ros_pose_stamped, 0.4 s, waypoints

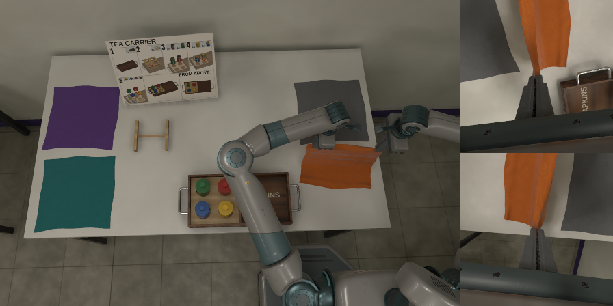R 568 -130 184, -1 0 -100, 100 -5 -1, 2. L 584 107 185, 0 0 -100, -100 5 0, 2. Base. Camera 141 436 1417, 32 0 -95, -1 -100 0
right_pose: {position: {x: 0.5681, y: -0.1299, z: 0.1842}, orientation: {x: -0.726, y: -0.688, z: 0.002, w: 0.004}}
right_gripper: {position: 0.0020}
left_pose: {position: {x: 0.5842, y: 0.1069, z: 0.1845}, orientation: {x: 0.688, y: -0.725, z: -0.001, w: 0.001}}
left_gripper: {position: 0.0020}
base: {forward: 0.0000, left: 0.0000, turn_left: 0.000}

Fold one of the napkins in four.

right_pose: {position: {x: 0.6104, y: -0.1320, z: 0.1400}, orientation: {x: -0.726, y: -0.688, z: 0.001, w: 0.001}}
right_gripper: {position: 0.0043}
left_pose: {position: {x: 0.6273, y: 0.1043, z: 0.1401}, orientation: {x: 0.688, y: -0.725, z: 0.001, w: -0.001}}
base: {forward: 0.0000, left: 0.0000, turn_left: -0.001}
